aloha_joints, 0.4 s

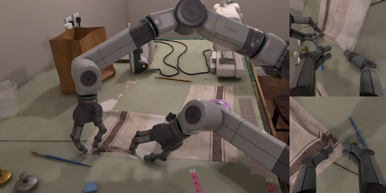R joints -26 144 9 61 -30 62 165, 768 -477 23, 12 1 -99, 99 4 12, 23, tips 0 -21 145, 12 20 146, -12 19 147. L joints 98 -8 -83 82 46 -56 55, 665 -331 32, 40 -62 -67, -60 37 -71, 31, tips 0 25 146, 12 -24 147, -12 -24 146. Torso joints 65. Camera 1016 283 564, -47 -76 -44, -83 55 -6
[1.708, -0.136, -1.440, 1.430, 0.803, -0.982, 0.956, 0.25, 0.000, 0.025, 0.146, 0.012, -0.024, 0.147, -0.012, -0.024, 0.146, -0.462, 2.513, 0.149, 1.061, -0.518, 1.084, 2.887, 0.18, 0.000, -0.021, 0.145, 0.012, 0.020, 0.146, -0.012, 0.019, 0.147, 0.065]

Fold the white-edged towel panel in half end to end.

[1.707, -0.136, -1.442, 1.430, 0.801, -0.980, 0.957, 0.30, 0.000, 0.031, 0.146, 0.012, -0.023, 0.147, -0.012, -0.024, 0.146, -0.537, 2.540, 0.168, 0.945, -0.475, 1.121, 2.850, 0.12, 0.000, -0.015, 0.145, 0.012, 0.016, 0.146, -0.012, 0.015, 0.146, 0.065]
